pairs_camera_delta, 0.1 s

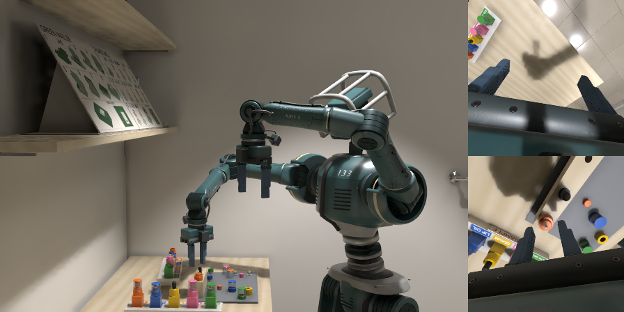R -126 363 1871, 0 100 8, 72 -6 69, 38. L 51 92 1444, 0 100 7, 48 7 -88, 110. Base. Camera 1485, 0 -100 -7

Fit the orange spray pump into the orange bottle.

R: position x=+3 y=+7 z=-6 | L: position x=+0 y=+0 z=+0 | base forward=+0 left=+0 turn_left=+0.0
